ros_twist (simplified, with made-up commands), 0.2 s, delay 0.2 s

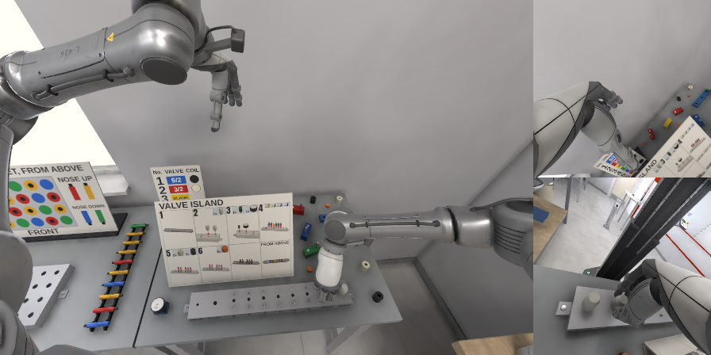R 417 -118 60, 0 -2 -100, -98 20 0, 16, tips 16 32 134, 26 65 136, 6 65 135, -11 45 62. L 570 186 539, 0 0 -100, -100 0 0, 104, tips 9 10 133, 25 -112 135, 6 -113 135, -11 -113 131. Base. Head 11 43. Camera 138 16 768, 71 13 -69, 18 -98 0

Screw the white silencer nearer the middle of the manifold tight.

right_twist: {linear: {x: 0.000, y: -0.006, z: 0.000}, angular: {x: 0.01, y: -0.01, z: -2.00}}
right_gripper: {position: 0.001}
right_thumb: {thumb_x: -0.005, thumb_y: 0.001, thumb_z: 0.000}
right_index: {index_x: 0.000, index_y: 0.000, index_z: 0.000}
right_middle: {middle_x: 0.000, middle_y: 0.000, middle_z: 0.000}
right_ring: {ring_x: 0.000, ring_y: 0.007, ring_z: -0.001}
left_twist: {linear: {x: 0.000, y: 0.000, z: 0.000}, angular: {x: 0.00, y: 0.00, z: 0.00}}
left_gripper: {position: 0.104}
left_thumb: {thumb_x: 0.000, thumb_y: 0.000, thumb_z: 0.000}
left_index: {index_x: 0.000, index_y: 0.000, index_z: 0.000}
left_middle: {middle_x: 0.000, middle_y: 0.000, middle_z: 0.000}
left_ring: {ring_x: 0.000, ring_y: 0.000, ring_z: 0.000}
cmd_vel: {linear: {x: 0.000, y: 0.000}, angular: {z: 0.00}}
head: {pan: 0.00, tilt: 0.00}
